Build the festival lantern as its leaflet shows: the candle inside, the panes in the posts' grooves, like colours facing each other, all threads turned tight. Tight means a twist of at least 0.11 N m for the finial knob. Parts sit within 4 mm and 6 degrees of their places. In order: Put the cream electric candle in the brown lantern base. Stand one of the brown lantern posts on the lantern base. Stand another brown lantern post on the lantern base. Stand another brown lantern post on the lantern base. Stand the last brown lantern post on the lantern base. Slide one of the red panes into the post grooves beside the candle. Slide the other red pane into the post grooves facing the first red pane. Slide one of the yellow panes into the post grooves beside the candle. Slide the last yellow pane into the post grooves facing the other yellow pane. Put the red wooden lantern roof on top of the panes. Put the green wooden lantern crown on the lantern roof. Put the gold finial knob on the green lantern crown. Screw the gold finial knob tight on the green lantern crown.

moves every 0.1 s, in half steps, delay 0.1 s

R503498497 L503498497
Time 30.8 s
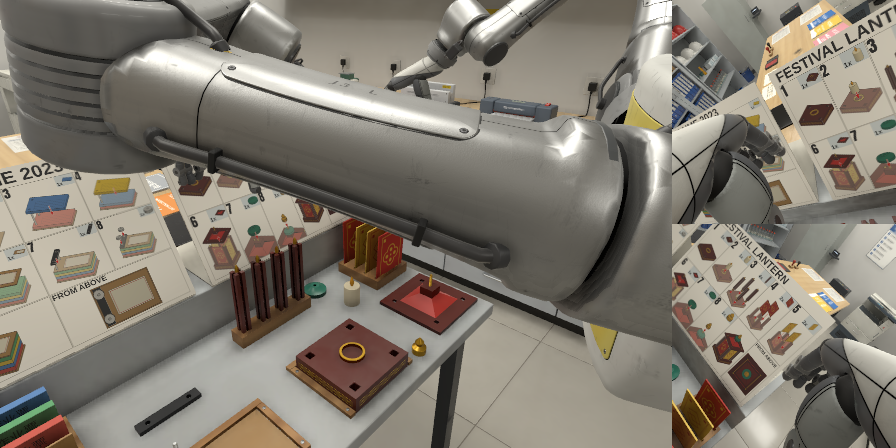C527 R537563494500600500408500540104t509490633i525612635m507613635r489613631e637471465 L454565419500600500592500460104t509510633i525388635m506387635r489387631e466511321

B497502495
B488509482
L504496495 B478518465
B469525451
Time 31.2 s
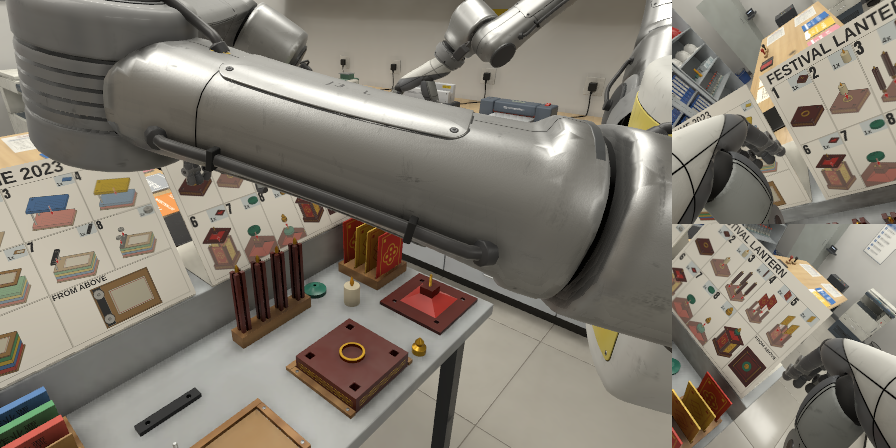C527 R548564493501600499411501545104t509490633i525612635m507613635r489613631e647471456 L461566422501600499589499455104t509510633i525388635m506387635r489387631e468510323

B463530441
B459534435
B459534435
B463530441
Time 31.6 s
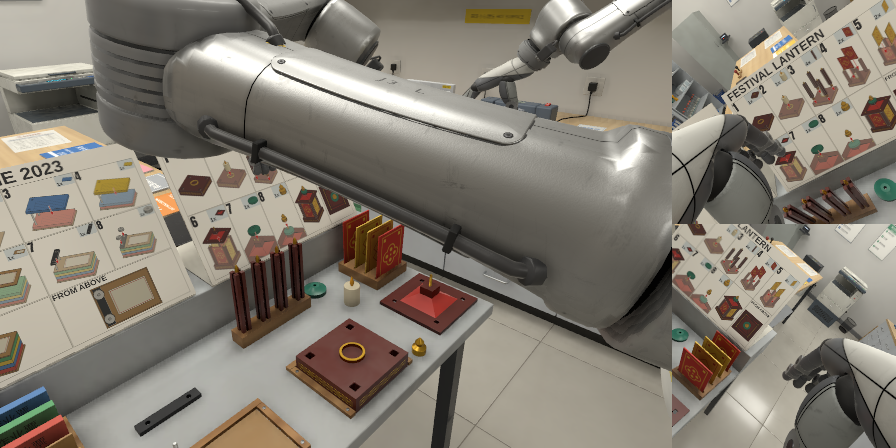C527 R588563478500600500421500561104t509490633i525612635m507613635r489613631e677471426 L490564425500600500579500439104t509510633i525388635m506387635r489387631e476510328

B470525451
B478518465
B489509482
hold
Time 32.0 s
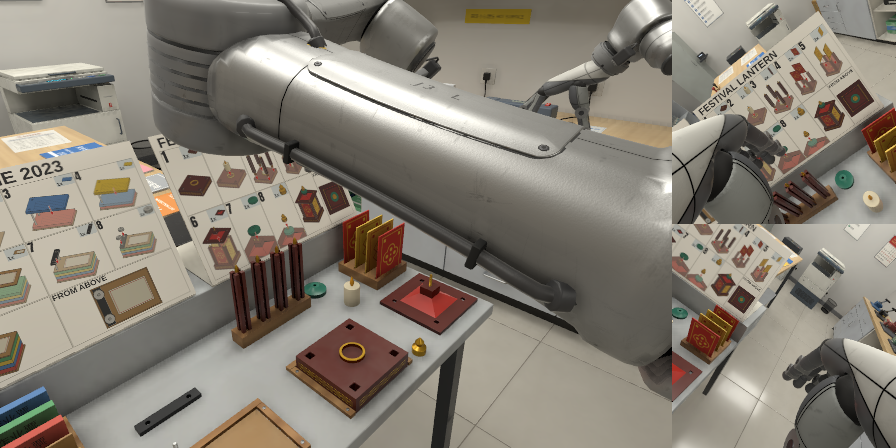C527 R608563467500600500428500569104t509490633i525612635m507613635r489613631e692472406 L505564425500600500572500431104t509510633i525388635m506387635r489387631e482511331

hold
hold
hold
hold
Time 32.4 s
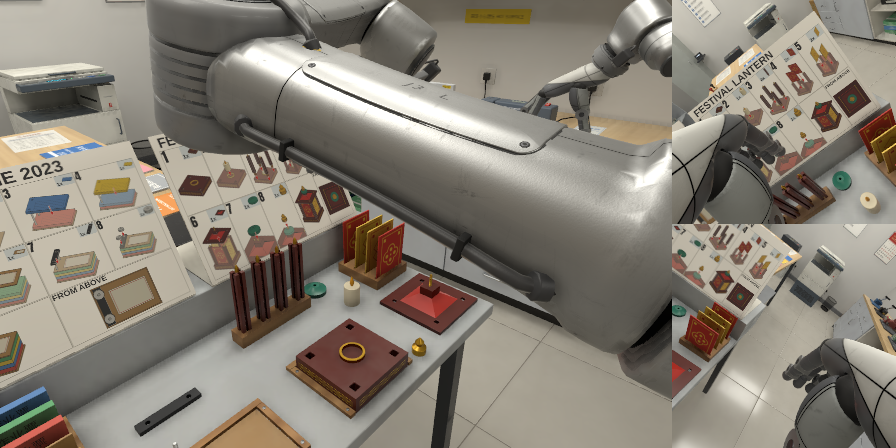C527 R608564469500600499428501569104t509490633i525612635m507613635r489613631e692471406 L504565427500600499572500431104t509510633i525388635m506387635r489387631e481511331

hold
hold
hold
hold
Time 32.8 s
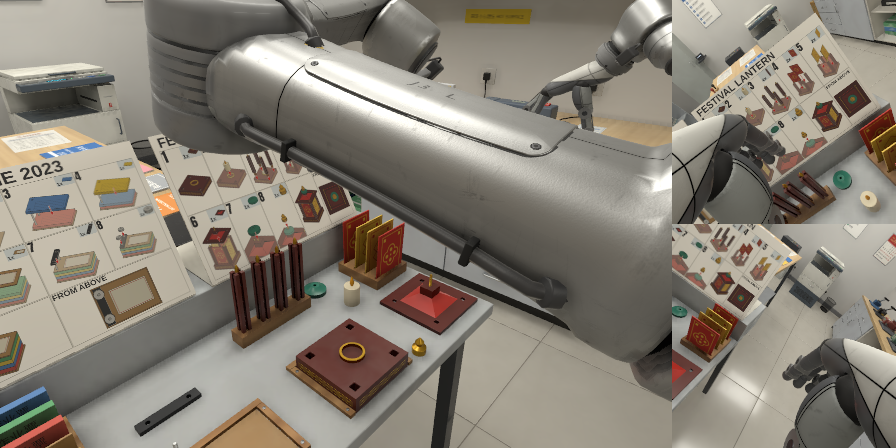C527 R608563468500600499428500569104t509490633i525612635m507613635r489613631e692471406 L504565426500600500572500431104t509510633i525388635m506387635r489387631e481511331

hold
R501502493e500510506 L501502493e500508503
R501518496e499526507 L500518494e500524503
R500536497e499542507 L500536497e502540504
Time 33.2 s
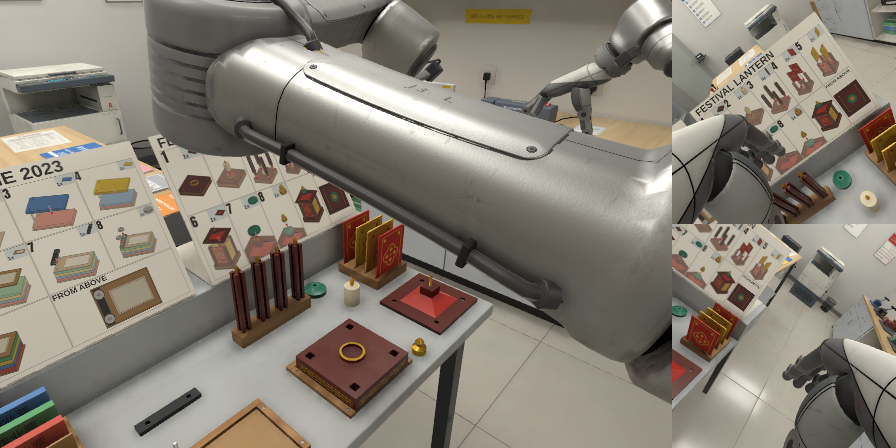C527 R608565468500600500428500569104t509490633i525612635m507613635r489613631e692473406 L504567426500600500572500431104t509510633i525388635m506387635r489387631e481513331

R500546497e501550508 L500546500e502548504
R500544497e501550508 L501544498e502546504
R501536496e497542503 L501536496e502542501
R501520496e496528502 L500520494e502530501
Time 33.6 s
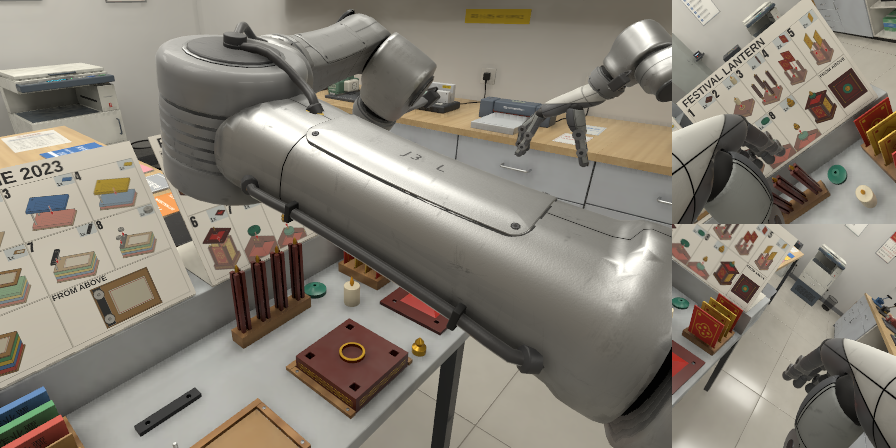C527 R608575469500600499428500569104t509490633i525612635m507613635r489613631e692483406 L504577426500600500572500431104t509510633i525388635m506387635r489387631e481522331

hold
hold
hold
hold
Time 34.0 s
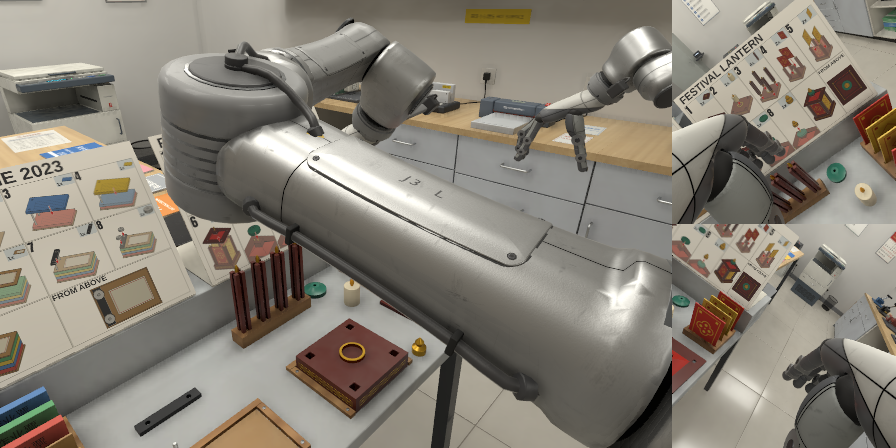C527 R608576468500600500428500569104t509490633i525612635m507613635r489613631e692484406 L504577426500600500572500431104t509510633i525388635m506387635r489387631e481523331

hold
Rm500499500
Ri498500500m499487501r500493501
Ri495500500m498454486r499465497
R501498496i493500500m499443464r500436471
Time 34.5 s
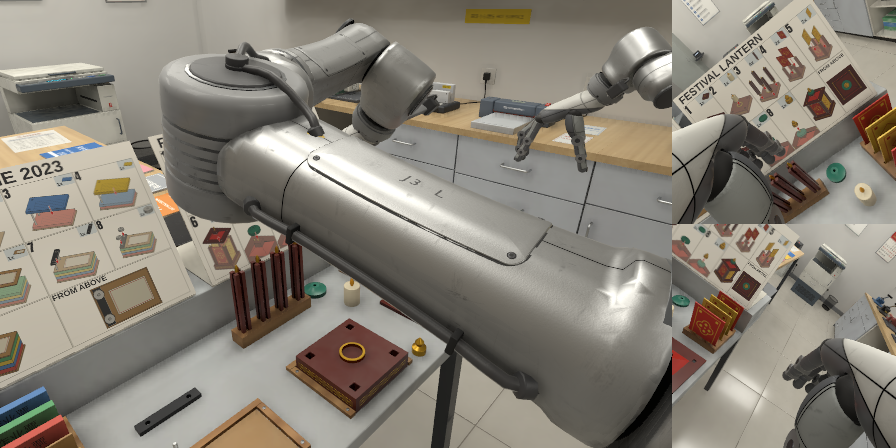C527 R608576468500600499428500569102t509490633i524612635m506603636r489608632e692484406 L504578426500600500572500431104t509510633i525388635m506387635r489387631e481523331

Ri494500499m501455452r501444448
Rm501480464r503471447
Rm501494484
hold
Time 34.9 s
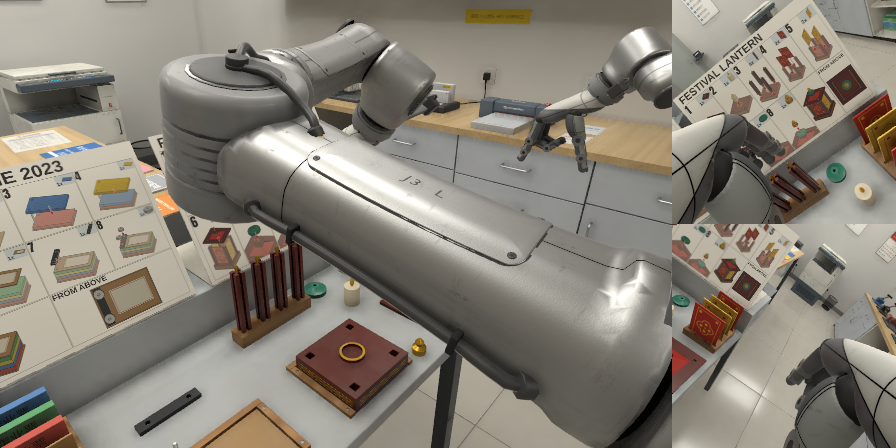C527 R608576468500600499428500569072t509490633i517608636m506547586r489544577e692484406 L504578426500600500572500431104t509510633i525388635m506387635r489387631e481523331

Rm501500495r500500497
hold
Rm500500497 L504500495500500497500
L508504491502498491500
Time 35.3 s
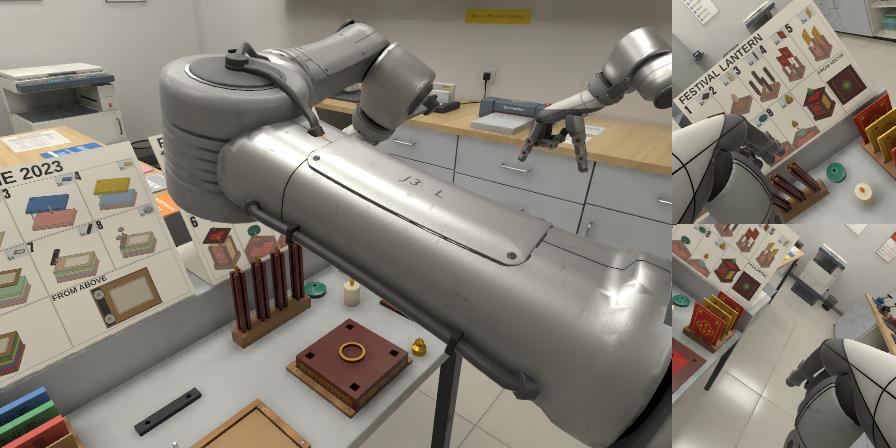C527 R608576468500600499428500569071t509490633i517608636m507547581r489543572e692484406 L504578426500600500572500431104t509510633i525388635m506387635r489387631e481524331

L509508486502494486500e492508491
L513512482500492479500e491510489
L519512477500492472500e486512483
L525512474501488464500e481516476
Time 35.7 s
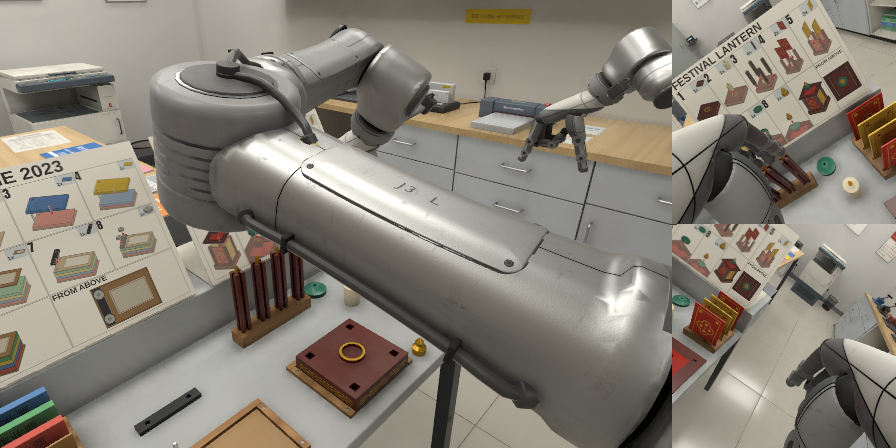C527 R608576468500600499428500569071t509490633i517608636m507547580r489543572e692484406 L507580423513599500574490434104t509510633i525388635m506387635r489387631e479525327

L529512469501484459500e479522475
L531508466500482453500e478524471
L534504463500478445500e474526462
L536496460498472438500e472530456
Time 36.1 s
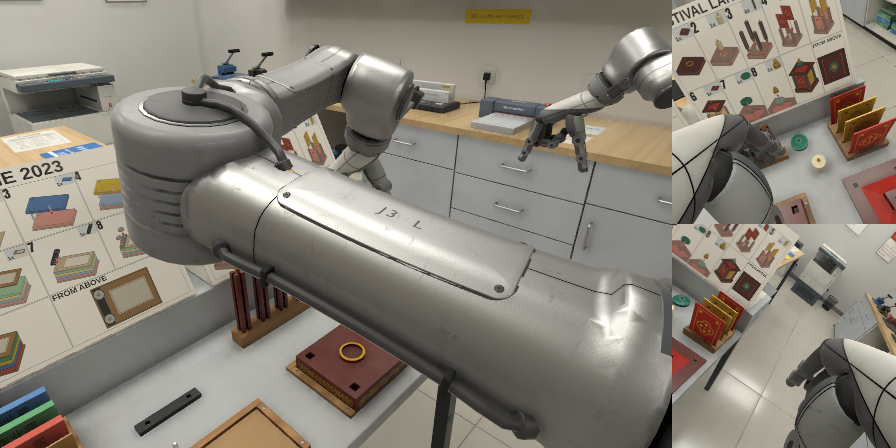C527 R608576468500600499428500569071t509490633i517608636m507547580r489543572e692484406 L515582417544590504575466443104t509510633i525388635m506387635r489387631e473530320

L535486459496468434500e473530454
L531476461494464430500e473534448
L524464463491458424500e472534440
L514454465488454419500e475534437
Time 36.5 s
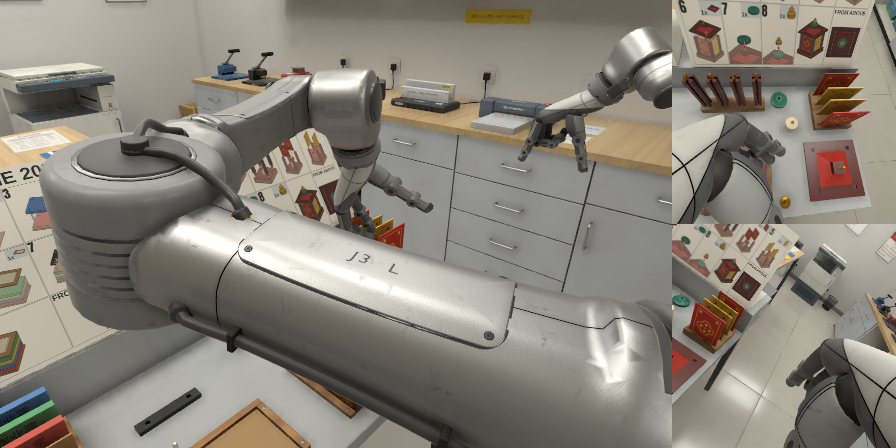C527 R608576468500600499428500569071t509490633i517608636m507547580r489543572e692484406 L524577410579559518561429464104t509510633i525388635m506387635r489387631e467535308

L500446469484450416500e477536434
L485440471480448412500e478538427
L465434476477444407500e482534422
L447434479472442403500e486532420
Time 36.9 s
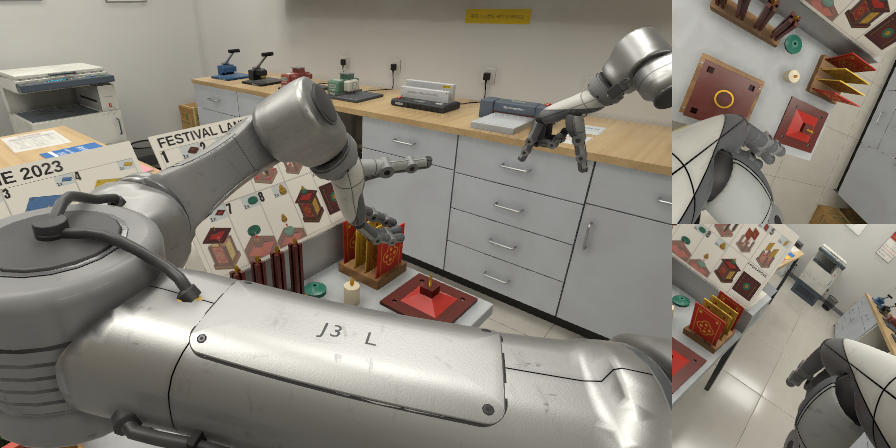C527 R608576468500600499428500569071t509490633i517608636m507547580r489543572e692484406 L523563405588508547514401492104t509510633i525388635m506387635r489387631e462541292

L432434484469442400500e491528424
L418432491467440399500e493526428
L409436499464440397500e496522436
L407442508463442392500e500512450
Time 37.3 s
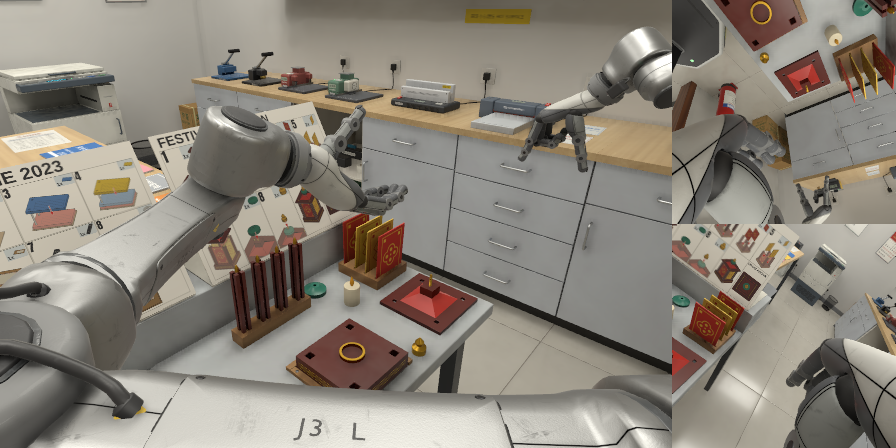C527 R608576468500600499428500569071t509490633i517608636m507547580r489543572e692484406 L506547405548473584443418506104t509510633i525388635m506387635r489387631e461545277

L411448516461442388500e500508463
L421460519458446389500e502502479
L432476518455450389500e500496484
L440494512453452395500e501494490
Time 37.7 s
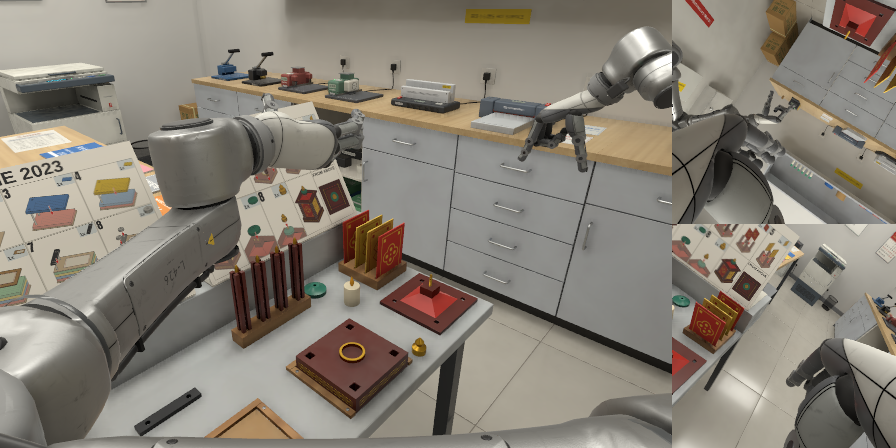C527 R608576468500600500428500569071t509490633i517608636m507547580r489543572e691484406 L485538410490489599402487489104t509510633i525388635m506387635r489387631e461543271

L446510499454456403500e502490488
L447522482456458413500e503488481
L444532461458462425500e503494469
L440534441462466436500e506490455
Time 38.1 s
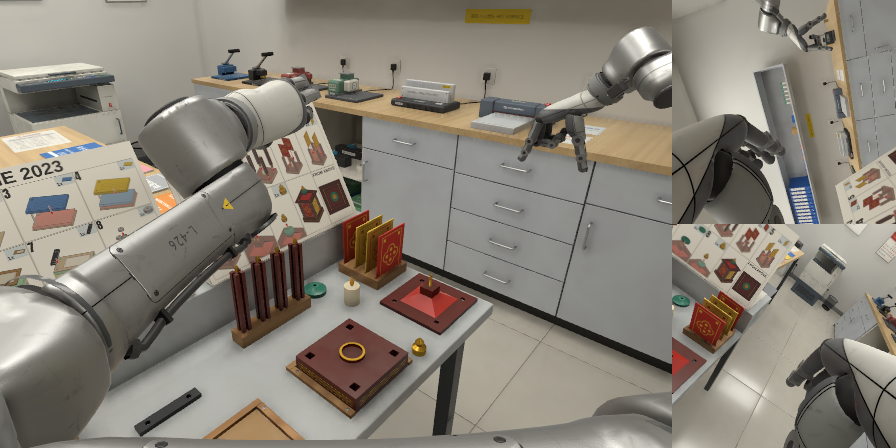C527 R608576468500600500428500569071t509490633i517608636m507547580r489543572e691484406 L471543409469540586423542452104t509510633i525388635m506387635r489387631e461541266

L443534425463470448500e509488450
L446536415465474458500e512490439
L454534406470480464500e516486435
L463536398472486468500e520488430
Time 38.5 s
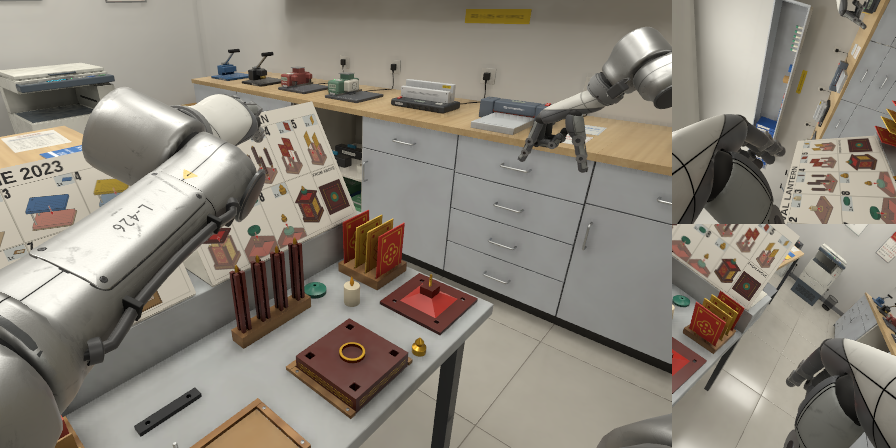C527 R608576468500600500428500569071t509490633i517608636m507547580r489543572e691484406 L459553392474572565453549427104t509510633i525388635m506387635r489387631e464538252

L471536395474490472500
L480538394477492475500
L488536393478494476500
L496534397480498480500
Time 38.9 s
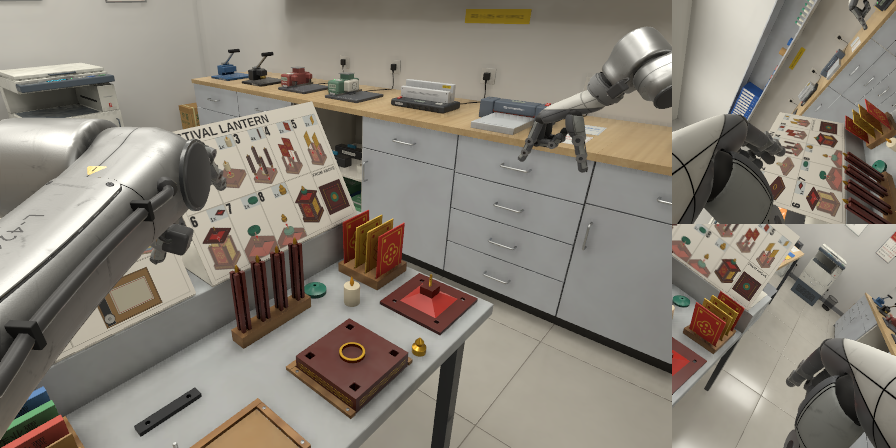C527 R608576468500600499428500569071t509490633i517608636m507547580r489543572e691484406 L453562368486586549469543415104t509510633i525388635m506387635r489387631e470534235

L502532402483500483500
L505526410486500483500
L509520418487500484500
L511514425490500487500
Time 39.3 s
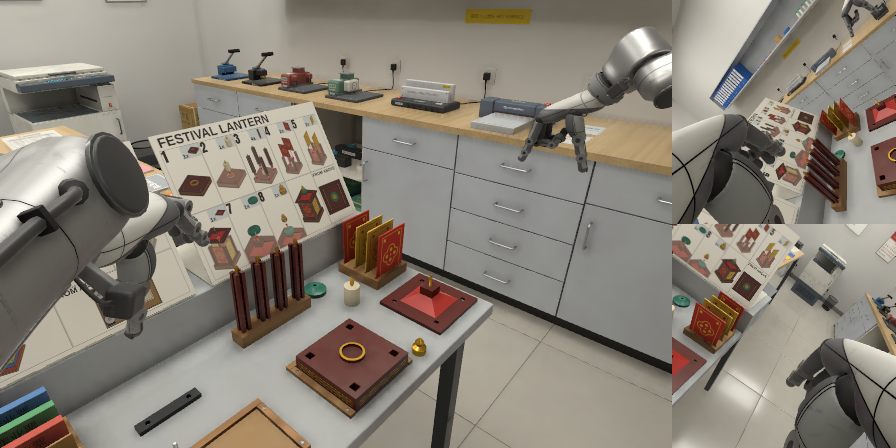C527 R608576468500600500428500569071t509490633i517608636m507547580r489543572e691484406 L454569347498592539475537411104t509510633i525388635m506387635r489387631e478529223

L512510437493502489500
L514506446494502492500
L512502458495500493500
L511500465498500493500
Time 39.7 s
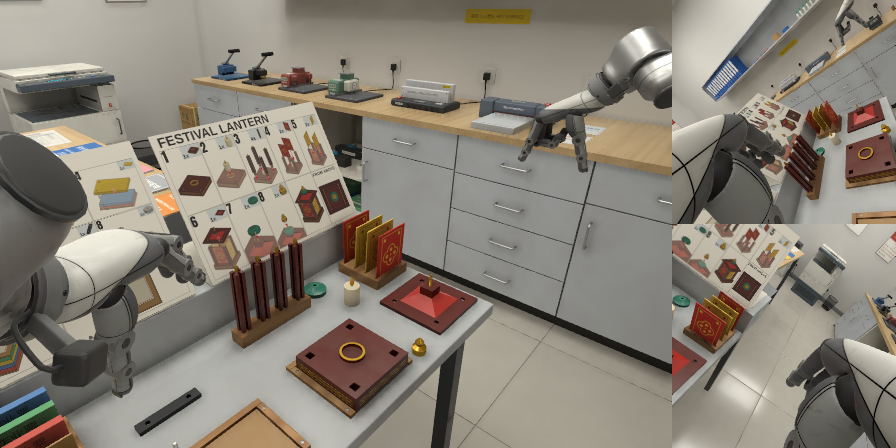C527 R608576468500600500428500569071t509490633i517608636m507547580r489543572e691484406 L457571334505594535477535409104t509510633i525388635m506387635r489387631e485523216

L509500474497502495500
L507500482
L503498490498500499500
hold
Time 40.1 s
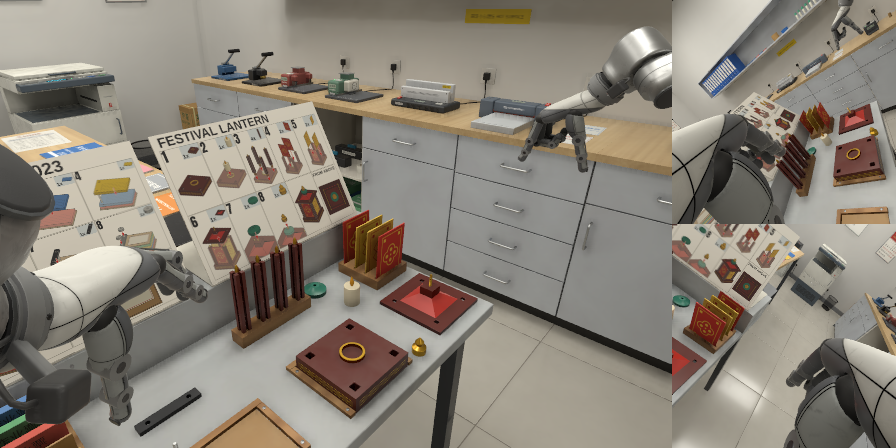C527 R608576468500600500428500569071t509490633i517608636m507547580r489543572e691484406 L459572329508594533478534409104t509510633i525388635m506387635r489387631e487521214

hold
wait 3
L504498498
hold
hold
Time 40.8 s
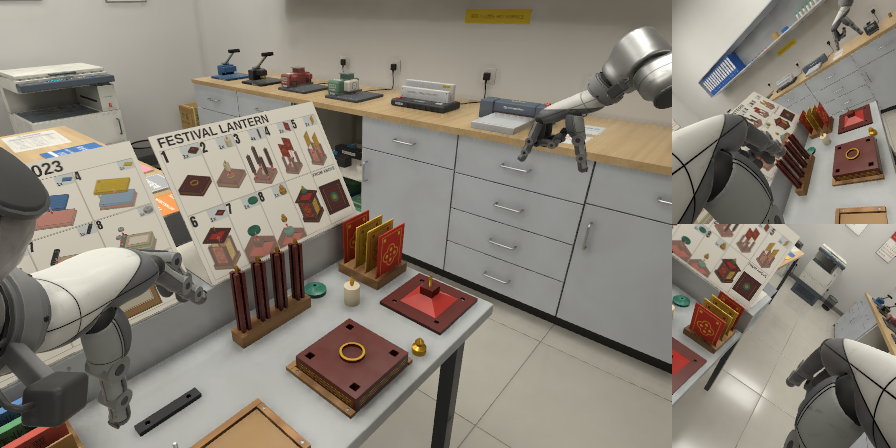C527 R608576468500600500428500569071t509490633i517608636m507547580r489543572e691484406 L459572329508594533478534408104t509510633i525388635m506387635r489387631e487521214

hold
Re514516509
Re527534515
Re531542519
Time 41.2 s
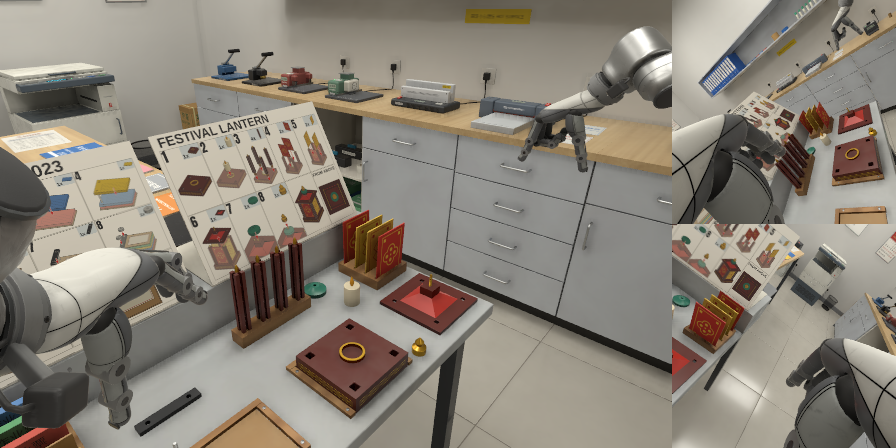C527 R608576468500600500428500569071t509490633i517608636m507547580r489543572e694487407 L459572329508594533478534409104t509510633i525388635m506387635r489387631e487521214

Re530542520
Re529542519
R488496495t501505501i500499500e519544527 L501498498
R459488489500498500500t501509501i499496500
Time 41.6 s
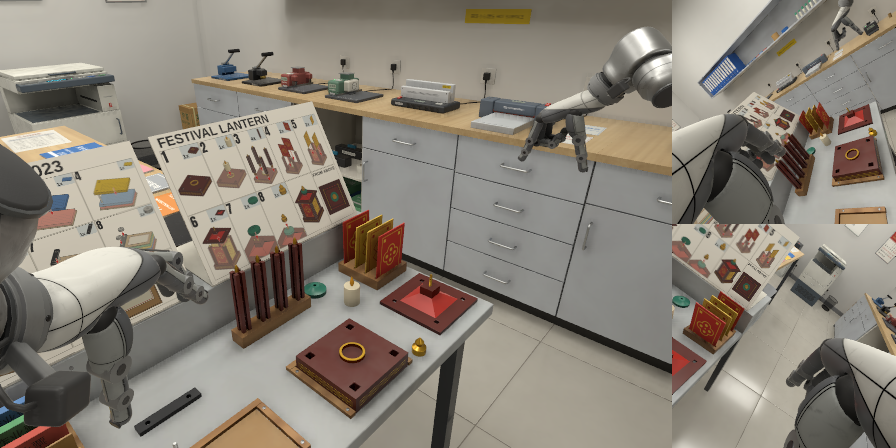C527 R607576468500600500428500569069t509491633i517606636m507547580r489543572e700496411 L459572329508594533478534409104t509510633i525388635m506387635r489387631e487521214

R435494484500494500500t502511500i500494499e499590575 L501498498
R419512481500492500500t502510500i500496499
R410526482500492500500t502510500i500497498
R409532481500494500500t502510500i500496499
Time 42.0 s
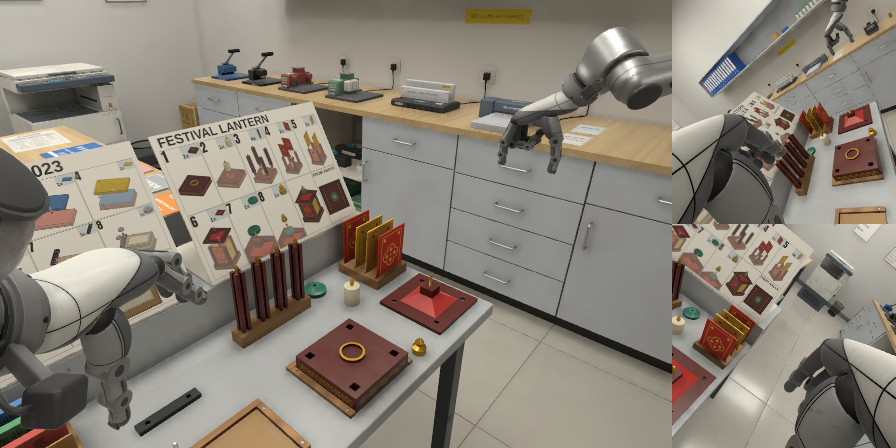C527 R590578464500600499424501566052t511505634i516598636m507547580r489543572e697526432 L459572329508594533478534408104t509510633i525388635m506387635r489387631e487521214

R406534478502494501500t502510500i500493500
R403532473503492500500t501504500i500490500
R403532473501492498500t501504500i500495500
R404532474500492500500i500496500
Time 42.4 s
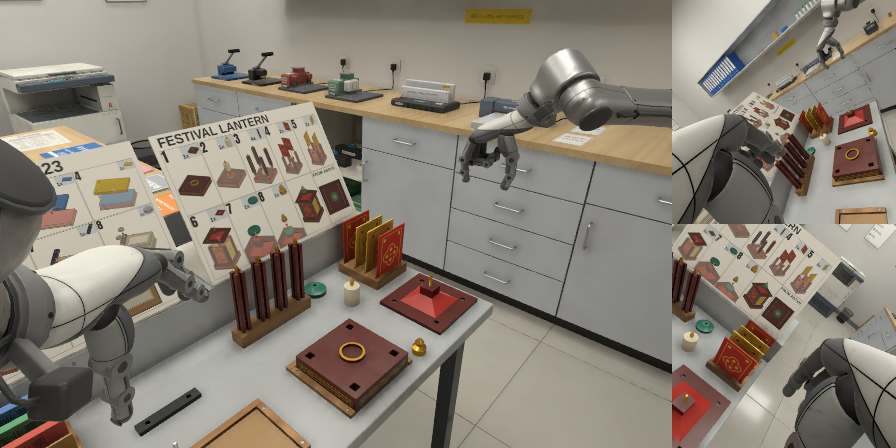C527 R569585460501600499421501562039t512513634i516589636m507547580r489543572e676554448 L459571329508594533478534408104t509510633i525388635m506387635r489387631e488521214

R406532475502492501500t500502500i500497500
R406532478502492501500t500511499i501487499m500500497r500500498
R407534479502492501500t500499500i500499500m500500499r501500500
R409534478502492501500t500498500m500500501r500500501
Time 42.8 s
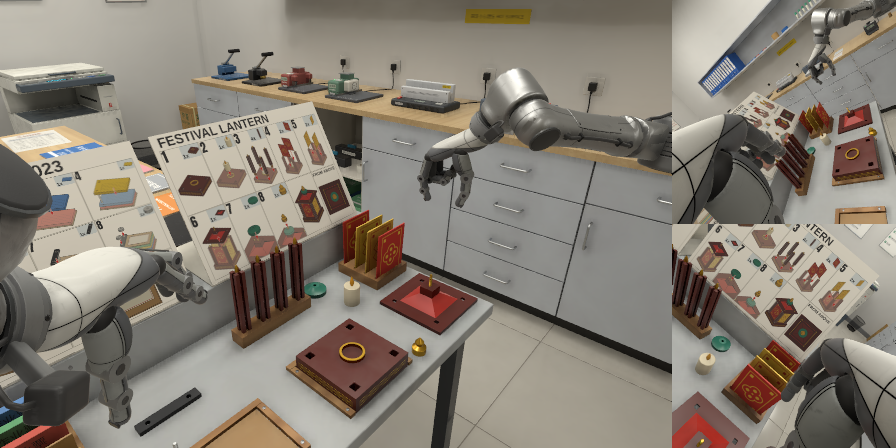C527 R547593456501600499418501557028t514520634i517581635m507547579r489544570e653566453 L459572329508594533478534408104t509510633i525388635m506387635r489387631e488521214

R409534478500494503500r500500501
R406534478500494503500m500500501
R407536479502492501500
R409538481502492501500
